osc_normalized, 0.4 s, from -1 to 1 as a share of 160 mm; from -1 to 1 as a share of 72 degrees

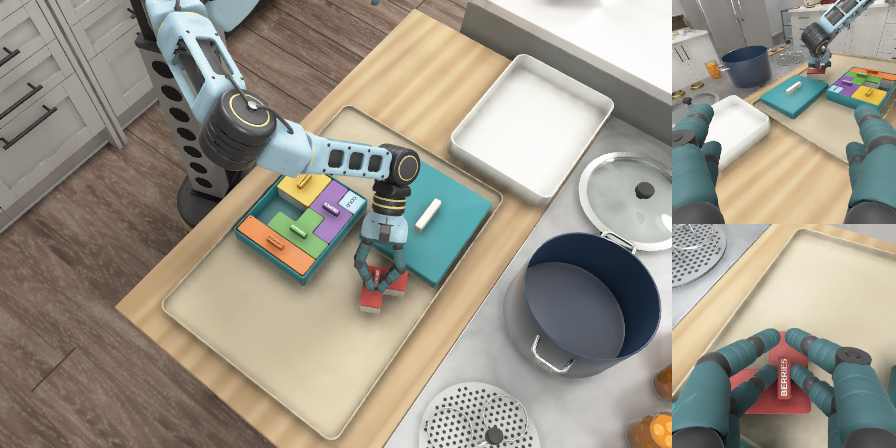R 515 -464 71, 12 -74 -66, -99 -16 0, 3, tips 19 -10 131, 19 9 131, -19 13 132, -19 -13 131. L 395 100 250, 46 -85 -27, -89 -44 -15, 112, tips 19 66 131, 19 -66 131, -19 -66 131, -19 66 131. Base. Camera 556 -869 1065, -13 44 -89, 95 32 2

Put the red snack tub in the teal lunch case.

[-0.001, 0.001, 0.050, 0.000, 0.000, 0.000, 1.00, 0.000, 0.018, -0.005, 0.000, -0.026, -0.010, 0.000, -0.025, -0.009, 0.000, 0.022, -0.003, 0.000, 0.000, 0.000, 0.000, 0.000, 0.000, -1.00, 0.000, 0.000, 0.000, 0.000, 0.000, 0.000, 0.000, 0.000, 0.000, 0.000, 0.000, 0.000, 0.000, 0.000, 0.000]
